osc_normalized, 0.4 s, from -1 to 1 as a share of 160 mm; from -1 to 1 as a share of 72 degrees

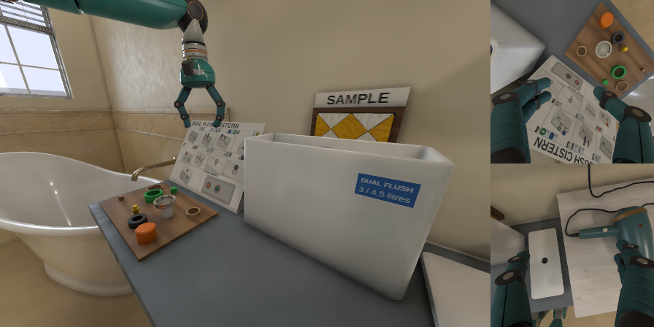R 457 -246 1115, 58 -1 -81, -2 -100 0, 126, tips 0 -75 146, 12 74 147, -12 74 147. L 414 485 1055, 2 -1 -100, -66 75 -2, 64, tips 0 41 145, 12 -40 146, -12 -40 146. Base. Head 46 17. Camera 173 67 1079, 67 68 -30, 72 -70 0

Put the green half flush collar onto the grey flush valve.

[0.000, 0.000, 0.000, 0.000, 0.000, 0.000, -1.00, 0.000, 0.000, 0.000, 0.000, 0.000, 0.000, 0.000, 0.000, 0.000, -0.284, 0.457, -0.424, 0.001, -0.007, -0.082, -0.03, 0.000, 0.000, 0.000, 0.000, 0.000, 0.000, 0.000, 0.000, 0.000, 0.000, 0.000, 0.000, 0.000, 0.000]
